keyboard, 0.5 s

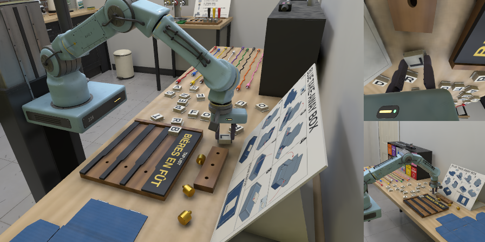R 100 446 688, 0 100 1, -100 0 9, 35. Base. Camera 473, -2 49 87, 100 4 0

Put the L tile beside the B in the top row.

> a66 r39 s56 e4 x34
